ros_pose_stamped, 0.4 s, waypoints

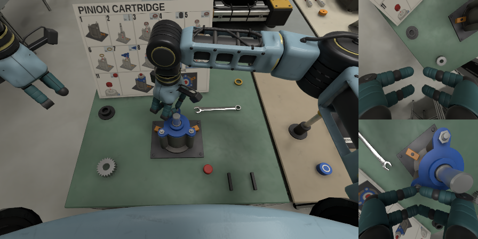R 410 16 102, 0 0 -100, -82 57 0, 3, tips 19 -10 109, 19 9 109, -19 5 107, -19 -6 107. L 372 287 216, 0 0 -100, -60 -80 0, 14, tips 19 15 109, 19 -15 109, -19 -14 109, -19 14 109. Base. Camera 120 0 542, 49 -2 -87, -3 -100 0
right_pose: {position: {x: 0.4098, y: 0.0163, z: 0.1019}, orientation: {x: 0.462, y: -0.887, z: 0.001, w: 0.001}}
right_gripper: {position: 0.0030}
right_thumb: {thumb_x: 0.0186, thumb_y: -0.0097, thumb_z: 0.1090}
right_index: {index_x: 0.0186, index_y: 0.0095, index_z: 0.1090}
right_middle: {middle_x: -0.0186, middle_y: 0.0052, middle_z: 0.1074}
right_ring: {ring_x: -0.0186, ring_y: -0.0056, ring_z: 0.1071}
left_pose: {position: {x: 0.3722, y: 0.2868, z: 0.2158}, orientation: {x: 0.948, y: -0.318, z: -0.001, w: 0.001}}
left_gripper: {position: 0.0137}
left_thumb: {thumb_x: 0.0185, thumb_y: 0.0150, thumb_z: 0.1092}
left_index: {index_x: 0.0186, index_y: -0.0149, index_z: 0.1092}
left_middle: {middle_x: -0.0186, middle_y: -0.0142, middle_z: 0.1086}
left_ring: {ring_x: -0.0186, ring_y: 0.0142, ring_z: 0.1086}
base: {forward: 0.0000, left: 0.0000, turn_left: 0.000}

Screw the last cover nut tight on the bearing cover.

right_pose: {position: {x: 0.4107, y: 0.0146, z: 0.1015}, orientation: {x: 0.401, y: -0.916, z: 0.002, w: -0.003}}
right_gripper: {position: 0.0000}
right_thumb: {thumb_x: 0.0186, thumb_y: 0.0003, thumb_z: 0.1020}
right_index: {index_x: 0.0186, index_y: -0.0045, index_z: 0.0980}
right_middle: {middle_x: -0.0186, middle_y: -0.0049, middle_z: 0.0983}
right_ring: {ring_x: -0.0186, ring_y: 0.0046, ring_z: 0.0990}
left_pose: {position: {x: 0.3719, y: 0.2868, z: 0.2159}, orientation: {x: 0.948, y: -0.318, z: -0.001, w: 0.001}}
left_gripper: {position: 0.0135}
left_thumb: {thumb_x: 0.0185, thumb_y: 0.0149, thumb_z: 0.1092}
left_index: {index_x: 0.0186, index_y: -0.0153, index_z: 0.1094}
left_middle: {middle_x: -0.0186, middle_y: -0.0137, middle_z: 0.1080}
left_ring: {ring_x: -0.0186, ring_y: 0.0137, ring_z: 0.1080}
base: {forward: -0.0001, left: 0.0000, turn_left: 0.000}
